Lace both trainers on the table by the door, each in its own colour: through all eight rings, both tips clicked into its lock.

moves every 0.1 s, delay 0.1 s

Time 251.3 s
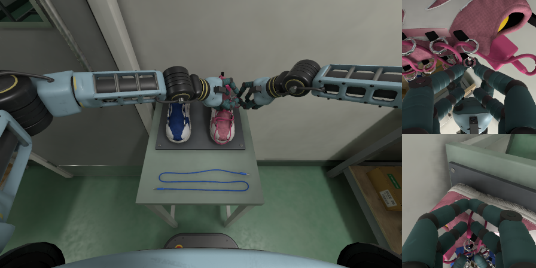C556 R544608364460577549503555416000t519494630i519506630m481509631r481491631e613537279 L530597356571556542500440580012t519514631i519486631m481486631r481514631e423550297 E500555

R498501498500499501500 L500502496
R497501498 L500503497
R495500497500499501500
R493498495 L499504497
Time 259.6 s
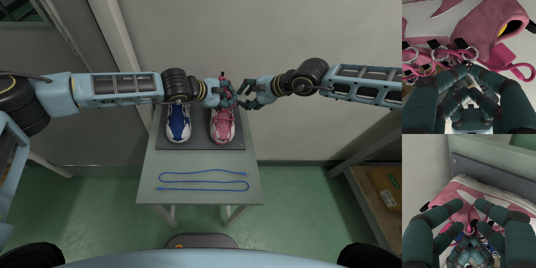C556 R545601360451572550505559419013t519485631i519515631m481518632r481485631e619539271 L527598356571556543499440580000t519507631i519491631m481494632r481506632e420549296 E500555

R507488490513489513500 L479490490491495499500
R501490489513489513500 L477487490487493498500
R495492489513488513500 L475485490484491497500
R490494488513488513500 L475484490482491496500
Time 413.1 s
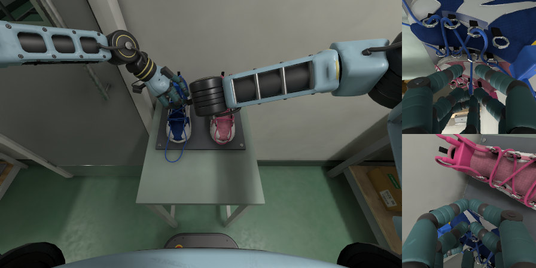C556 R508593352503566575534570437000t519494630i519507630m481508631r481492631e577531297 L489596351555583508499491600015t519515631i519485631m481485631r481515631e414524288 E500555

L507501499497499502500
R501499498 L509503498
L509503498
L508503498
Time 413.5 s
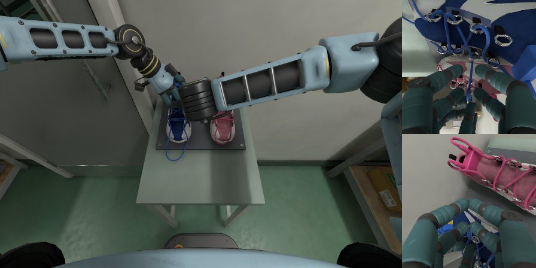C556 R508591351508563577537570439000t519494630i519507630m481508631r481492631e575530297 L491597352553585505498496600015t519515631i519485631m481485631r481515631e416524290 E500555

L506502499
hold
hold
hold
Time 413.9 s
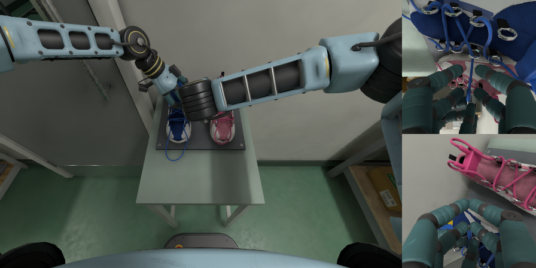C556 R508591351508563577537570439000t519494630i519507630m481508631r481492631e575530297 L493597352553585505498496600015t519515631i519485631m481485631r481515631e418524290 E500555

L501501498502503500500t500496500i500505500m500505500r500495500
L502503498504506500500
Lt500496500i500505500m500505500r500495500
L501502498502503501500t500496500i500505500m500505500r500495500
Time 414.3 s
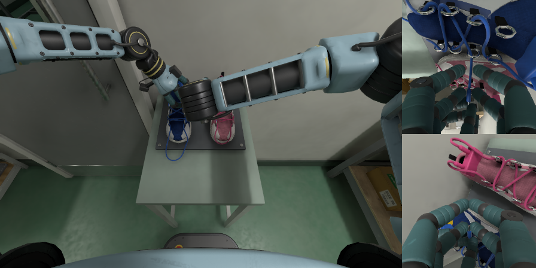C556 R508591351508563577537570439000t519494630i519507630m481508631r481492631e575530297 L494598352553585505503493600007t519512631i519489631m481489631r481511631e417525290 E500555

Lt500496500i500505500m500501500r500499500
L500500498t500496500i500505500
Lt500495500i500504500m500500499r500500499
Lt500499500i500502500m500504499r500496499
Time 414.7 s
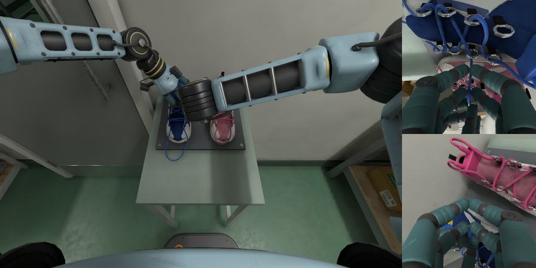C556 R508591351508563577537570439000t519494630i519507630m481508631r481492631e575530297 L494598352552585505504492600000t519507631i519493631m481489632r481511632e418525291 E500555

Lt500497498i500506497m500509497r500491497
Lt500499499i500504498m500507498r500493498
Lt500497498i500506496m500509496r500491496
Lt500498499i500503498m500506498r500494498
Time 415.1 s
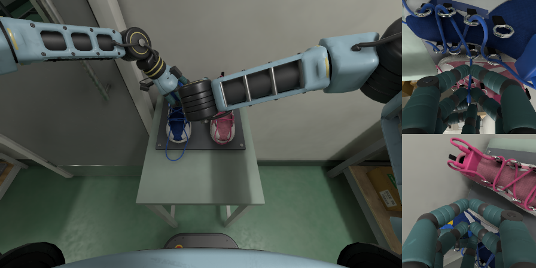C556 R508591351508563577537570439000t519494630i519507630m481508631r481492631e575530297 L494598352552585505504492600000t519507630i519494630m481491631r481509631e418525291 E500555

hold
Lt500495498i500508497m500511496r500489496
Li500509496m500512495r500488495
Lm500511495
Lm500511495
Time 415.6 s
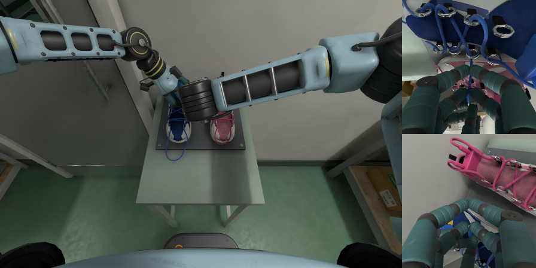C556 R508591351508563577537570439000t519493630i519506630m481508631r481492631e575530297 L494598352552585505504492600000t519507630i519495630m481491631r481509632e418525291 E500555

hold
hold
Rt500501499
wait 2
Lt500496499i500507497m500509496r500490496
Lt500501500i500500499m500503498r500496498
Lt500506500i500493500m500496499r500503499
Lt500508501i500491501m500494500r500506500
Li500492501m500494500r500506500
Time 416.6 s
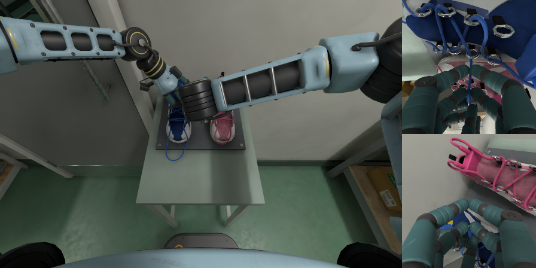C556 R508591351508563577537570439000t519493630i519506630m481508631r481492631e575530297 L494598352552585505504492600005t519511631i519490630m481488631r481512631e418525291 E500555

Rt500502500 Lt500504500m500496500
Lr500502500
hold
Rt500503499i500496499
hold
Lm500501500
hold
Rt500502499i500497498
hold
Lt500496500i500505500m500505500r500494500
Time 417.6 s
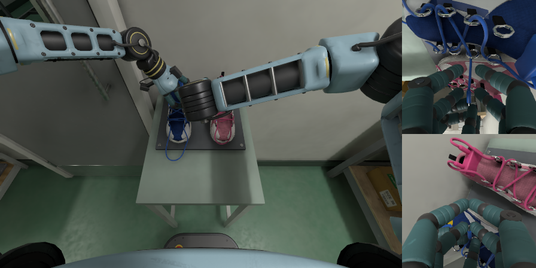C556 R508591351508563577537570439000t519494631i519507630m481508631r481492631e575530297 L494598352552585505504492600014t519515631i519485631m481485631r481516631e418525291 E500555

L500501497500499500500
L501502497t500496500i500505500
Lt500496500i500506500m500505500r500494500
Lt500496500i500505500m500505500r500499500
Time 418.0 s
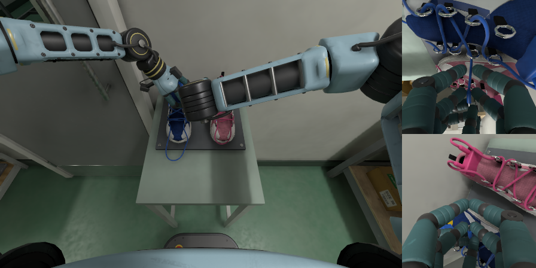C556 R508591351508563577537570439000t519494630i519507630m481508631r481492631e575530297 L494598352553585505503492600004t519511631i519491631m481489631r481511632e418525291 E500555

L500500498t500496501i500505500m500499500
Lt500496500m500499499
Lt500499500m500503499r500496499
L500500498500500500500t500497498i500506497m500509497r500491497
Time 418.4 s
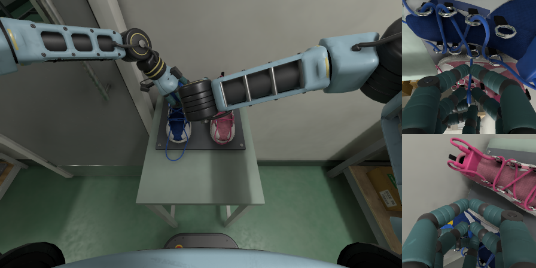C556 R508591351508563577537570439000t519494630i519507630m481508631r481492631e575530297 L494598352553585505503492600000t519507631i519494632m481489631r481511632e418525291 E500555

Lt500498498m500508498r500492497
Lr500493497
Lt500496499i500507497m500509497r500491497
Lt500494498i500510496m500513495r500488495
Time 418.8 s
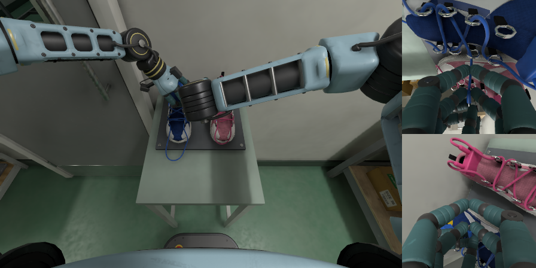C556 R508591351508563577537570439000t519494630i519507630m481508631r481492631e575530297 L494598352553585505503492600000t519508631i519495631m481490632r481510632e418525291 E500555

hold
Lm500512495
Li500510495
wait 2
Rt500501499i500497499m500496498r500504498
Rt500497500i500502500m500500499r500500499 Lr500487495
Rt500493501i500506501m500504500r500495500
Rt500493501i500507501m500506500r500494500
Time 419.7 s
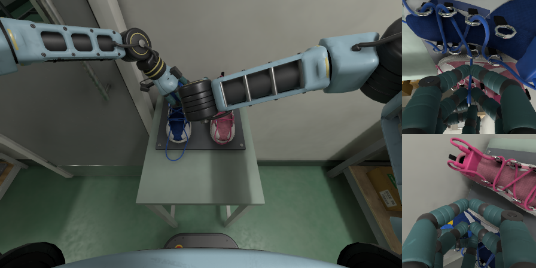C556 R508591351508563577537570439000t519493630i519507630m481509631r481492631e575530297 L494598352553585505503492600000t519507631i519496631m481491632r481510632e418525291 E500555

Lt500494497
hold
hold
hold
R501499497
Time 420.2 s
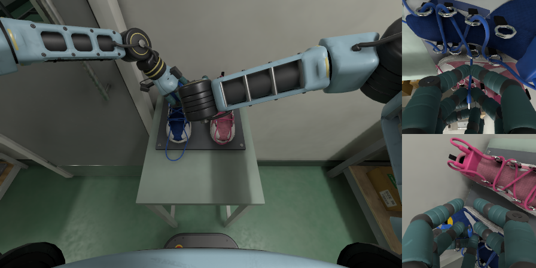C556 R508591351508563577537570439012t519486631i519514631m481514631r481486631e575530297 L494598352553585505503492600000t519507630i519496631m481491632r481510632e418525291 E500555

R502496495
R507493490499500502500
R514492485498499505500
R521493483496497509500 L503496497
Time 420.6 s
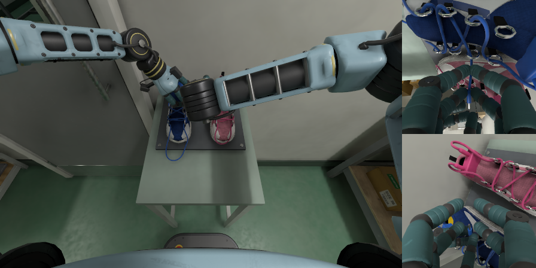C556 R509589350507564577536570438012t519486631i519514631m481514631r481486631e577529297 L494598352553585505503492600000t519507630i519496631m481491632r481510632e418525290 E500555

R526497484495495512500 L508489497500499499500
R525501488494494515500 L515480497501498499500
R522505493493494517500 L520472497501497498500
R518508498493494517500e541516481 L524467496501497498500
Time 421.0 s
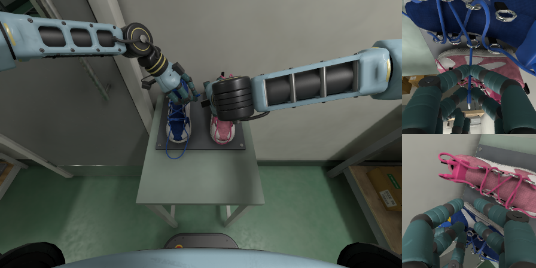C556 R518589345490569572528571436012t519486631i519514631m481514631r481486631e596531290 L498592352554584506501492600000t519507630i519496631m481491632r481510632e419522290 E500555

R516510502493494517500e536517481 L524465496501497497500
R514510503494494516500e530516482 L525464496502497497500
R511508503495495514500 L525463496502497497500
R508506501496496511500 L524463496501497497500
